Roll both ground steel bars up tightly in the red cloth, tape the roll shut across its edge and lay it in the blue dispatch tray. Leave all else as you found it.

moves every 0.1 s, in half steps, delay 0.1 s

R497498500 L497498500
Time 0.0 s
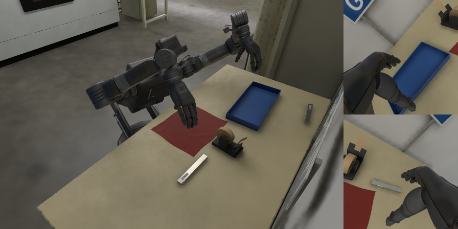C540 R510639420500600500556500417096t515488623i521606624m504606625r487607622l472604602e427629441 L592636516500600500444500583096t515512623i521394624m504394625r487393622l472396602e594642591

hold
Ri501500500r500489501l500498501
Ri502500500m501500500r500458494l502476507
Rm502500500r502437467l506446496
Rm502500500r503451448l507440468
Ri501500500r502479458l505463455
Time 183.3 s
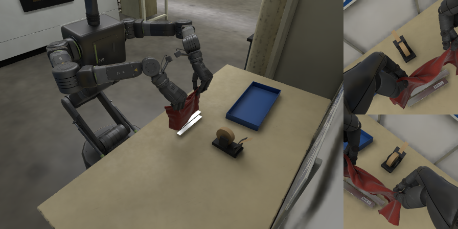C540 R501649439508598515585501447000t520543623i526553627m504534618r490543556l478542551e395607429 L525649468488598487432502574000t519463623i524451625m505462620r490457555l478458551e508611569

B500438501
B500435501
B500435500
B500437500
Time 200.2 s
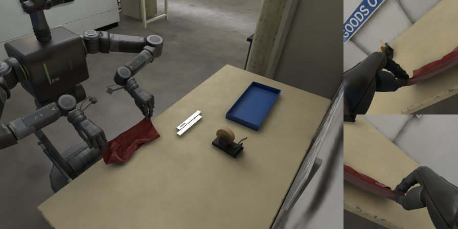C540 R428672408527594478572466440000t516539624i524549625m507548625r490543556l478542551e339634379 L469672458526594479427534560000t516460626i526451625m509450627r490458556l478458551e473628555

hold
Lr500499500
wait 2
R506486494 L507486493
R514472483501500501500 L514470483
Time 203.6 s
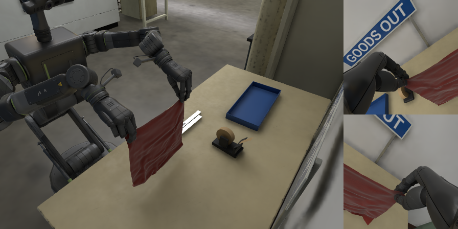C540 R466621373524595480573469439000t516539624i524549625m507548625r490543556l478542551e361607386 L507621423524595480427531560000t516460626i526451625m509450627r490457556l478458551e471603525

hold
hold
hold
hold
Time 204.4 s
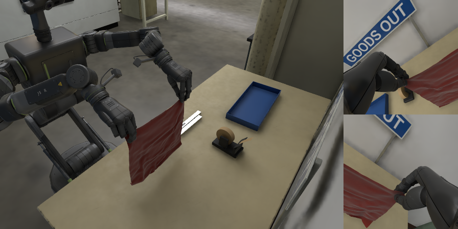C540 R466621373524595480573469439000t516539624i524549625m507548625r490543556l478542551e361607386 L507621423524595480427531560000t516460626i526451625m509450627r490457556l478458551e471603525

hold
hold
hold
hold
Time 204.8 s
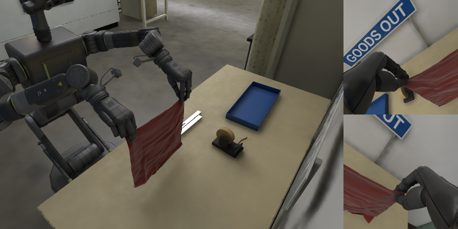C540 R466620373524595480573469439000t516539624i524549625m507548625r490543556l478542551e361607386 L507621423524595480427531560000t516460626i526451625m509450627r490457556l478458551e471603525

hold
hold
hold
hold
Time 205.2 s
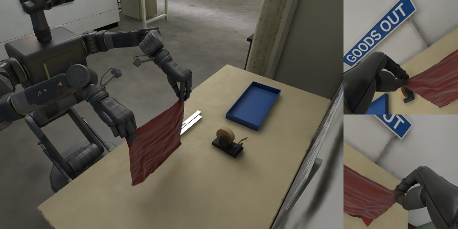C540 R466620373524595480573469439000t516539624i524549625m507548625r490543556l478542551e361607386 L507621423524595480427531560000t516460626i526451625m509450627r490457556l478458551e471603525

hold
hold
hold
hold
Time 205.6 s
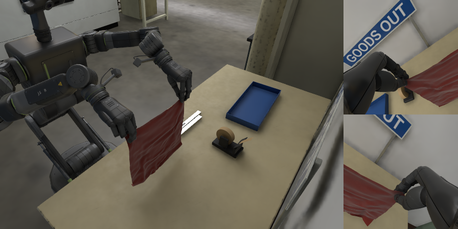C540 R466621373524595480573469439000t516539624i524549625m507548625r490543556l478542551e361607386 L507621423524595480427531560000t516460626i526451625m509450627r490457556l478458551e471603525

hold
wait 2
R484498513501500501500 L484498513501500501500
R469498526 L470498524
R451498538503500503500 L453498538503500503500
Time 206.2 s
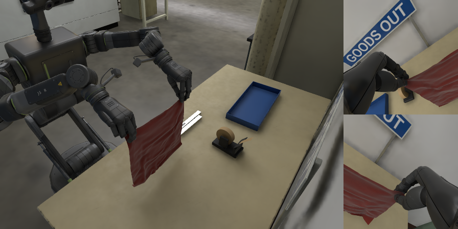C540 R464621374523595481573470439000t516539624i524549625m507548625r490543556l478542551e359607385 L506621424523595481426530561000t516460626i526451625m509450627r490457556l478458551e472603527

R442498547504500504500e465496485 L442498547504500504500e507492538
R435500551504500507500 L435500551506500506500
R437500553504500507500 L434500553504500507500
R437502553506500506500 L435500551504500507500
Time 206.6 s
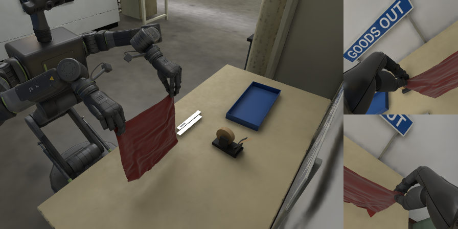C540 R453621383521596483574473439000t516539624i524549625m507548625r490543556l478542551e352606382 L494621434521596483426527561000t516460626i526451625m509450627r490457556l478458551e473602535

R437502553506500506500 L437500553506500506500
R435502551504500507500 L437500553506500506500e500490534
R437500553504498507500 L437500553504500504500
R437498553506498506500e473492493 L435500551504500507500
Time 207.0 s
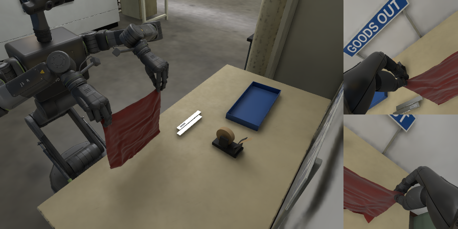C540 R440622393517597486575477438000t516539624i524549625m507548625r490543556l478542551e346606380 L482621444518597486425523562000t516460626i526451625m509450627r490457556l478458551e473600542

R437500553506500506500e477492494 L435502551504500507500
R435500551504500507500e479488496 L437500553506500506500
R438502551504500507500 L438500551506500506500
R439504550 L439504550506500506500
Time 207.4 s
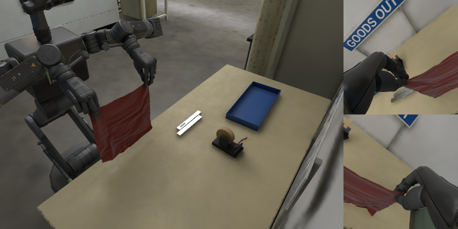C540 R428622404514598489576482438000t516539624i524549625m507548625r490543556l478542551e342604379 L469622454514598488424518562000t516460626i526451625m509450627r490457556l478458551e473599547

R444512545504500504500 L442512544504500504500
R458524534 L458524534503500503500
R475536520503500503500 L475536520503500503500
R489544511 L487544510e501512507
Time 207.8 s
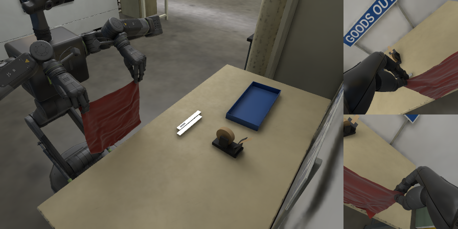C540 R418626412512599491576485437000t516539624i524549625m507548625r490543556l478542551e339606378 L459626463512599490423515563000t516460626i526451625m509450627r490457556l478458551e473601550

R496544504500500503500 L494546503
R499544501 L499544501
R503544497500500500500 L503544497
R520540483499500496500 L520540483497500497500
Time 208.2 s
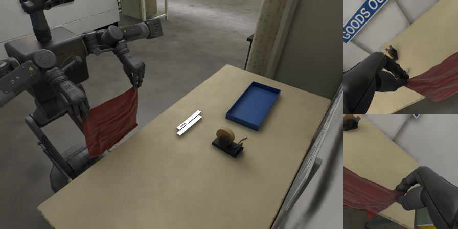C540 R417635413511599491577486437000t516539624i524549625m507548625r490543556l478542551e339611378 L458635463511599491423514563000t516460626i526451625m509450627r490457556l478458551e473604551

R537534469497500494500 L537534469496500496500
R551530457494500494500e506520500 L551530457494500494500
R556528455494500494500e510516501 L556526455496500493500
R556528455494500494500e510518501 L558528456494500492500
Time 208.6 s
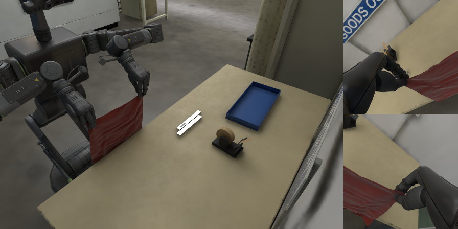C540 R425642406514598489576482438000t516539624i524549625m507548625r490543556l478542551e340615378 L466642456514598489424518562000t516460626i526451625m509450627r490457556l478458551e474610548

R554532455494500492500e511522503 L555532456493500493500
R551538457494500492500 L551538457493500493500
R549542459496500493500 L549542459494500494500
R547546462494500494500 L547544462494500494500e501524484
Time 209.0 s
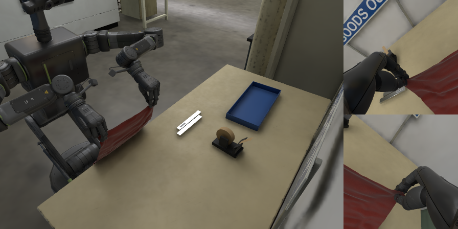C540 R436650397518597485575477438000t516539624i524549625m507548625r490543556l478542551e342620378 L478650447518597485425523562000t516460626i526451625m509450627r490457556l478458551e475615545

R545552463494500494500 L545552463494500494500e500524480
R542554466497500494500 L542556466
R541558467497500494500 L539560469497500494500
R538560467497500494500 L539560469496500496500
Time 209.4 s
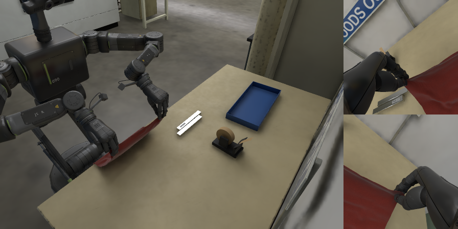C540 R446660389521596483574473439000t516539624i524549625m507548625r490543556l478542551e345626379 L487660439521596483425527561000t516460626i526451625m509450627r490457556l478458551e475620541

R537562469496500496500 L537560469496500496500
R532556473e518526510 L534556472496500496500
R528550477497500497500e518522510 L528552477
R524544482e514520508 L524544482
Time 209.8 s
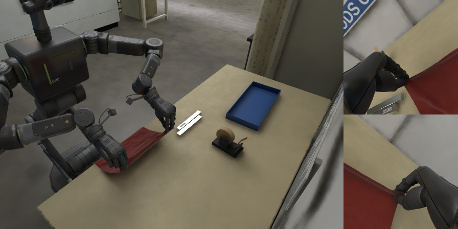C540 R453672383523596481574471439000t516539624i524549625m507548625r490543556l478542551e349632381 L495673433523595481426530560000t516460626i526451625m509450627r490457556l478458551e474627536

R518542484e513522510 L518542484499500499500
R517538486e513520510 L517538486
R517540486e513520510 L516540487
R516536487499500499500e513518510 L516536487
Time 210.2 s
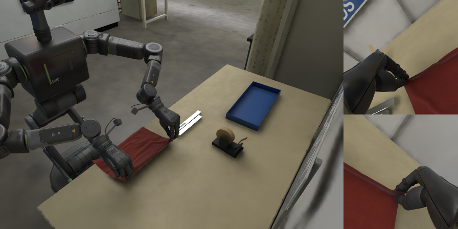C540 R458681379523595481574470439000t516539624i524549625m507548625r490543556l478542551e352636383 L499681430524595480426531560000t516460626i526451625m509450627r490457556l478458551e473632533

R513530490 L511530489
R506516494 L507514496
L501504499
hold
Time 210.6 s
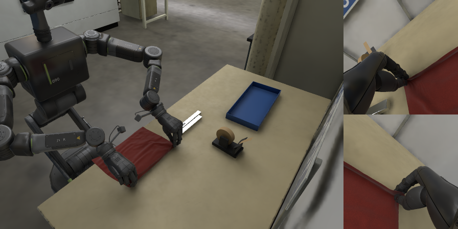C540 R460687377524595480574469440000t516539624i524549625m507548625r490543556l478542551e353638384 L501687428524595480426531560000t515460626i526451625m509450627r490457556l478458551e472634531

hold
hold
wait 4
R504500496t500511496i498495498m498496497r500500501l500500501 L503498497t501483494i496507497m497508495
R510502490t500501498i500505500m499506499r500499502l500500503 L510500493t500496498i498497500m498497498r500502504l500500502
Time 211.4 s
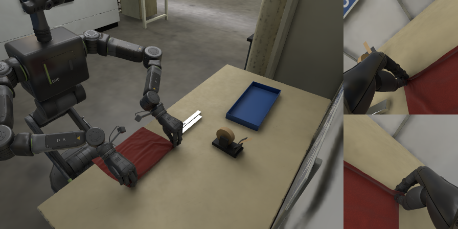C540 R460687377524595480574469440000t516539624i524549625m507548625r490543556l478542551e353638385 L501687428524595480426531560000t515460626i526451625m508450627r490457556l478458551e472634531

R511502491t499489500i501516500m500517500r500499505l501498507 L510502493t500511499i499485501m499485499r501504506l501502504
R506500494t499485501i501518500m500518500r500498505l501498504 L508502494t500516499i500483501m499484499r500501505l501503507
R507498493t499486501i500515500m500515501l500499502 L510498493t500517499i500484500m499484500r500500503
R511496489r500500502l500500502 L513494490t500509500i499492499m500492500r500500502l500501504
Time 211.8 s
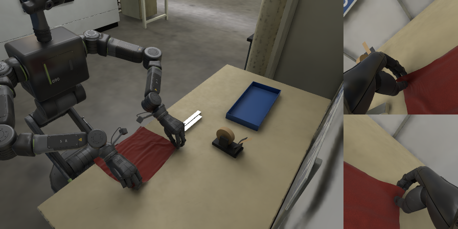C540 R462688376524595480574469440021t515529624i524565625m506564625r490541561l478540556e355638385 L504688426524595480426531560019t515469624i525436626m506435625r490460562l479461557e472634529

R518496484r500500502 L517496486t500506500m500497500r500500502e499492479
R523496483r500500502 L521496482t500504500r500500502
R524496482t500499501r500500502l501500501 L524496482r500500502
R521492482i500499500r500500502 L521494482r500500502
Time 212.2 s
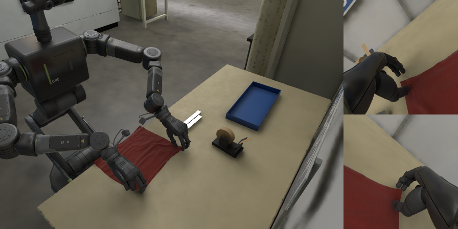C540 R466687372524595480574469440031t515524624i524570625m506569625r490541564l478540558e358638387 L508687423524595480426531560032t515477624i524430625m506430625r490460564l478461559e471633525

R513480490l500500501 L511482489t499500500
R501466499r500499501l500499501e503478497 L501466499t500499500
R490452510503500503500t500501500r500499501 L490450510503500503500t500498500
R480444517506500506500 L482444518506500506500
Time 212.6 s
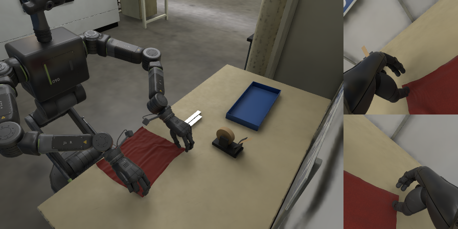C540 R468683371524595480574469440031t515523625i524569625m506569625r490540566l478539559e359634386 L510683421524595481426531560032t515478624i523430625m506430625r490460566l479461559e471630524

R468446530509500511500 L469444528509500511500
R459448538513500516500 L458448537513500516500t500499500
R455452543516500518500 L453452541516500518500e509458523
R458454540514500517500 L455456540514500517500e506460520
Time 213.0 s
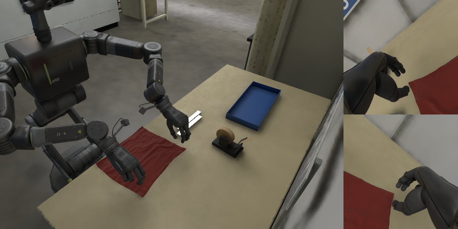C540 R462673377516598487576480438030t515524625i524569625m506570625r490540566l479539560e356628384 L503673427516598487424520562031t515476624i523430625m506430625r490460566l479461559e473623529

R465466533511500514500 L465466533511500514500
R475474523507500510500 L473474521507500510500
R486488511 L486488511
R496494504 L496494504501500501500
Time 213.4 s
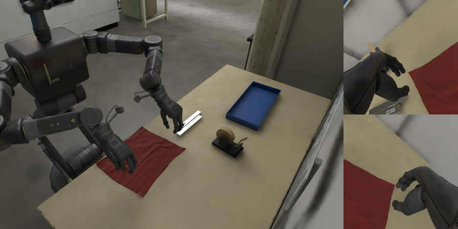C540 R455667383507600494577490437030t515524625i524569625m506570625r490540566l479539560e355624383 L496667433507600494423510563030t515476624i523430625m506430625r490460566l479461559e474619532

R499498501501500501500 L499498501
hold
hold
hold
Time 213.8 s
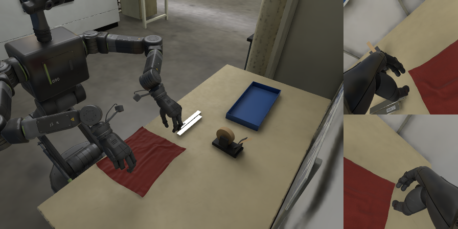C540 R455667383507600495577491437030t515524625i524569625m506570625r490540566l479539560e355624383 L496667433507600494423509563030t515476624i523430625m506430625r490460566l479461559e474618532

hold
R490502510t500498500i500503500m500502500 L486502509501500501500t500503500i500497500m500497500
R479508521501500501500t500497500m500503500 L469508517503500503500
R462518536504500504500i500503500e480502492 L445518527504500504500m500498500
R448522547506500506500 L428522536504500507500
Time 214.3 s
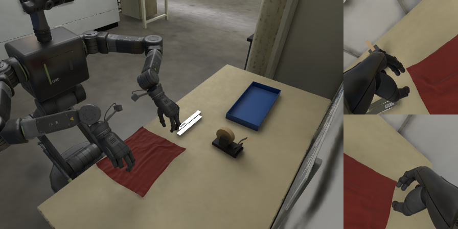C540 R451669387505600496577493437036t514522625i524572625m506572625r490540566l479539560e353625382 L491669436505600496423507563036t515478624i524428625m506427625r490460566l479461559e474619534

R439526555506500508500 L418526543506500508500e503506523
R437530561506500508500 L412528546507500507500e501506518
R437530561506500508500 L412530546507500507500e500508514
R437530558507500507500 L412530546507500507500e500512511
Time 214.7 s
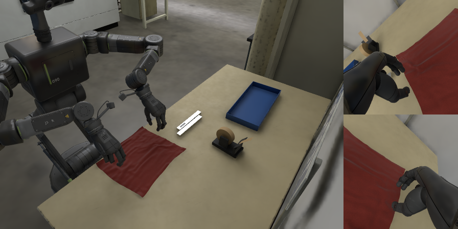C540 R439675398500600499577499437036t514521625i524572625m506572625r490540566l479539560e347627380 L474675445501600500422501563036t515479624i524427625m506427625r490460566l479461559e475621538

R439528558507500507500 L414528544506500508500e500514508
R444526554507500507500 L420526541506500508500e500514503
R456518541504500507500 L438520531506500506500
R469514528503500506500 L456514521504500504500
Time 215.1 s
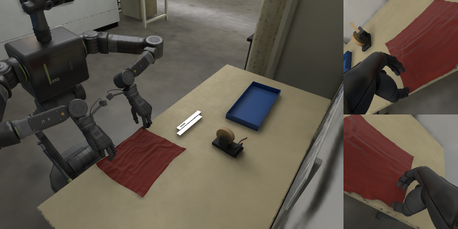C540 R428680409496600503577505437036t514521625i524572625m506572625r490540566l479539560e344630379 L458680453496600503422495563036t515479624i524427625m506427625r490460566l479461559e475623539

L477506511
R494500506
R499498501 L499498501
hold
hold
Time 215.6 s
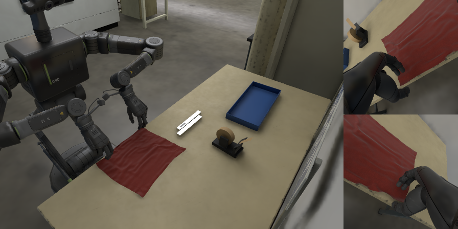C540 R426681411495600504577507437036t514521625i524572625m506572625r490540566l479539560e344630379 L455681454495600504423493563036t515479624i524427625m506427625r490460566l479461559e475624539

R500508500501500501500 L501506499501500501500
R500518500503500503500 L504518496503500503500
R500528500504500504500 L507528496504500504500
R500530500 L504530496
R499526501501500501500 L501526499501502501500
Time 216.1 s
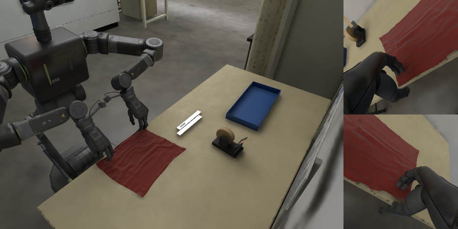C540 R426685410493600506577510437036t514521625i524572625m506572625r490540566l479539560e344633380 L457685454493600506423490563036t515479624i524427625m506427625r490460566l479461559e474627538

R497520503 L499520501
R493510507 L496512504
R486504511499500499500 L490506507499498499500
R479504516497500497500e490500499 L486506511497500497500
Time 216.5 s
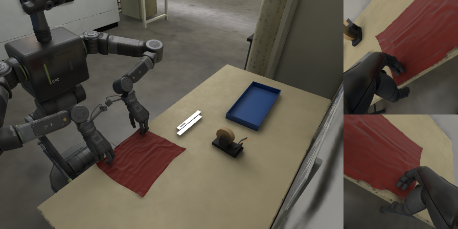C540 R426688411493600506577509437036t514521625i524572625m506572625r490540566l479539560e343634380 L456688453493600506423491563036t515479624i523428625m506428625r490460566l479461559e474628538

R476504518496500496500e489500497 L483506514497500497500
R475504520497500497500 L483506517497500497500
R475504520497500497500 L482506516497500497500
R477504517497500497500 L486506514499500496500
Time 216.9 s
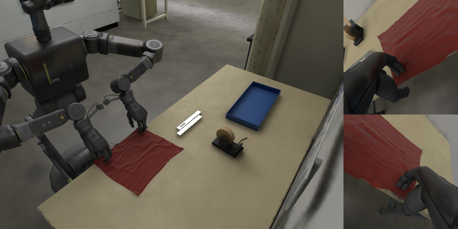C540 R422689414496600504577505437036t514521625i524573625m506572625r490540566l479539560e341635380 L454689455496600503423495563036t515479624i523427625m506428625r490460566l479461559e474629540

R480502517i500499501 L489504511500500497500
R486494511 L492494509i501501500
R492482506500500500500 L494482506e503486500
R497466500 L497466503e503476500
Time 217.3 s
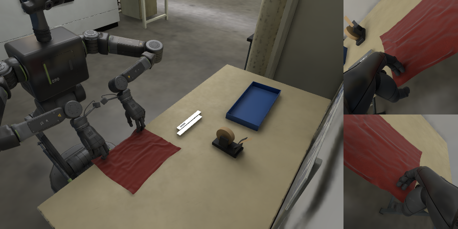C540 R419688417497600502577504436036t515521625i524572626m506572625r490540566l479539560e340635379 L452688457497600502423497563036t515479624i524428625m506428625r490460566l479461559e474629540

R499454501i500500499 L499456501e503472500
R499456501 L497456500i499500500
R497470503 L497468503
R499482501 L499482501
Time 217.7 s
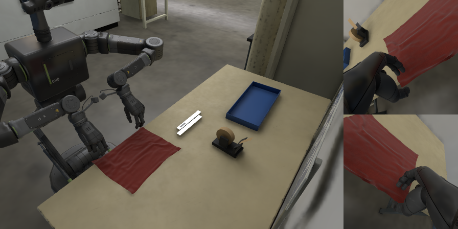C540 R419681417498600502577503437036t515521625i524572625m506572625r490540566l479539560e341631379 L452681457497600502423497563036t515479624i524428625m506427625r490460566l479461559e475624540

R500492500
hold
hold
hold
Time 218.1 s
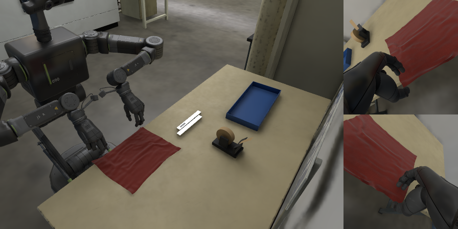C540 R419680416498600502577503436036t515521625i524572625m506572625r490540566l479539560e341631379 L452680457497600502423496563036t515479624i523428625m506427625r490460566l479461559e475624540

hold
R507486493 L504486496
R515476482 L517472491
R524470462 L541462490
R525474446e489478494 L562464494501500501500
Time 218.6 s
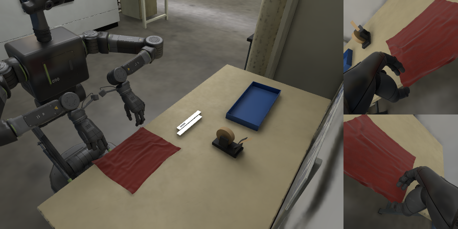C540 R421677414498600502577503437036t515521625i524572625m506572625r490540566l479539560e341629379 L454676456497600502423496563036t515479624i523428625m506428625r490460566l479461559e475622541

R521480433499500499500 L586474504503500503500
R517488429 L599490514503500506500
R512492428 L603502521503500506500
R512492428499500499500 L606502521503500503500e499494535
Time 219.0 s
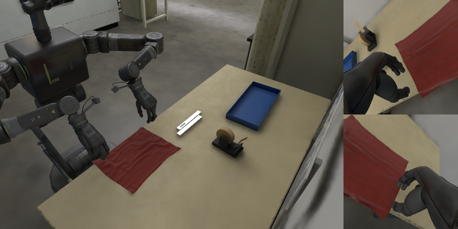C540 R425674401498600502577503437036t515521625i524572625m506572625r490540566l479539560e336626377 L472673457494600504423493563036t515479624i523428625m506427625r490460566l479461559e475620549

R512494428 L603502521503500503500
R514494426497500497500 L606502521503500503500
R514492426 L606502521504500504500
R512494428e493492499 L603502521504500504500
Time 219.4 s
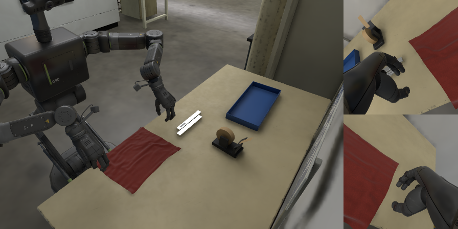C540 R429673386499600501577502437036t515521625i524572625m506572625r490540566l479539560e334626377 L493674461492599507423489563036t515479624i523428625m506427625r490460566l479461559e474620553

R512494428499500499500e496490499 L596502519503500503500
R511494429 L588502517503498503500
R508494441 L567502512
R508494455499500499500 L544500510501500501500
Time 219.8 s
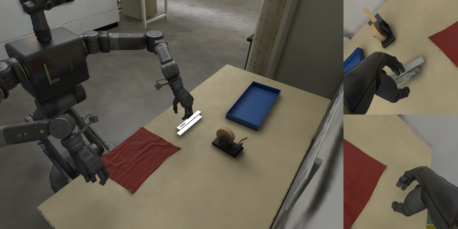C540 R431672371499600501577501437036t515521625i524572625m506572625r490540566l479539560e333625377 L512675464488599510423485562036t515479624i523428625m506427625r490460566l479461559e475620550

R504496476 L521498507
R500496492499500499500
hold
L497498500
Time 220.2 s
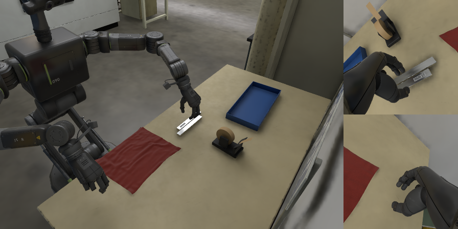C540 R432672367500600500577500437036t515521625i524572625m506572625r490540566l479539560e334625377 L517675465488599510424484563036t515479624i523428625m506427625r490460566l479461559e475620550

hold
hold
L497510500
L496524501
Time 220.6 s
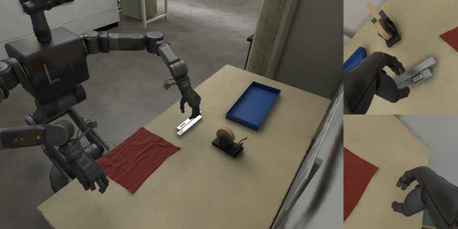C540 R432672367500600500577500437036t515521625i524572625m506572625r490540566l479539560e334625377 L516675465488599510424484563036t515479624i523428625m506427625r490460566l479461559e475621550

L494538503
L496540501e499512499
L496536501
R499498501 L497524500
